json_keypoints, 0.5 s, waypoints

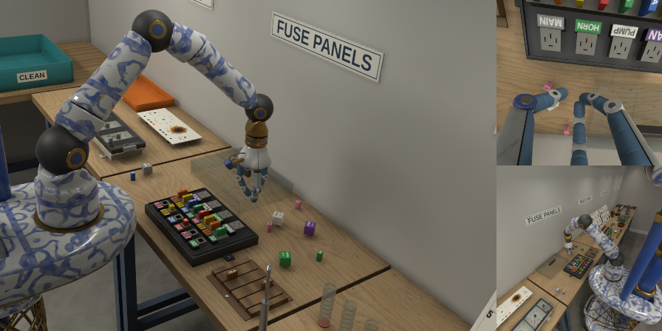R 540 -72 92, 0 0 -100, 41 91 0, 15, tips 0 -29 146, 8 5 147, -7 4 147. Base. Camera -242 -1103 874, 52 71 -48, 82 -56 7
{"arm": {"points": [540.8, -72.1, 211.9, 533.4, -88.0, 92.0, 547.6, -56.3, 91.9], "thumb": [0.0, -28.6, 146.2], "index": [7.6, 4.5, 146.9], "middle": [-7.3, 4.4, 146.9]}, "base": [0.0, 0.0, 0.000]}

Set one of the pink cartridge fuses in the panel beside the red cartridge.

{"arm": {"points": [642.6, -78.2, 203.6, 645.5, -94.6, 83.5, 640.4, -61.3, 83.6], "thumb": [0.0, -28.5, 146.2], "index": [6.5, 4.3, 146.7], "middle": [-7.0, 4.4, 146.7]}, "base": [0.0, -0.1, 0.000]}
